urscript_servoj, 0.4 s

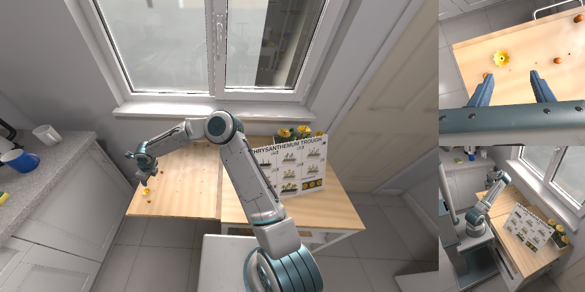R joints -22 61 52 87 -58 42 12, 417 532 92, 6 29 -96, 98 -18 1, 57. Torso joints 536. Base. Head 3 46. Camera 4 154 769, 70 3 -72, 5 -100 0
servoj([-0.3879, 1.0667, 0.9011, 1.5267, -1.0177, 0.7302, 0.2171])
rq_move(124)
set_torso([0.536])
set_base([0.000, 0.000, 0.0000])
set_head([0.0494, 0.7981])

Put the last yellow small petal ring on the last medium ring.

servoj([-0.4807, 1.2134, 0.8879, 1.3970, -1.0754, 0.7270, 0.1407])
set_base([0.000, 0.000, -0.0002])
